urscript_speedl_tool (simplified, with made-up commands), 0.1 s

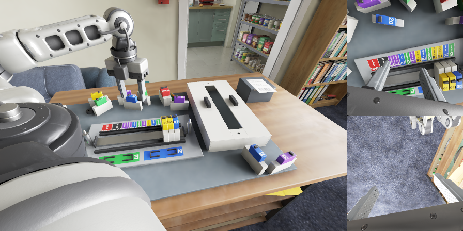R 430 110 -183, 0 100 0, -66 0 75, 110. L -134 276 432, 0 100 0, 96 0 -27, 58. Base. Head 49 40. Camera 410, 0 64 77, 100 0 0

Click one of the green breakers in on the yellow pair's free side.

right: speedl(in_tool([0.000, 0.000, 0.000, 0.00, 0.00, 0.00]), a=5)
right: rq_move(0)
left: speedl(in_tool([0.020, -0.094, 0.021, 0.08, -0.03, -0.71]), a=5)
left: rq_move(121)
set_base([0.000, 0.000, 0.00])
set_head([0.00, 0.00])
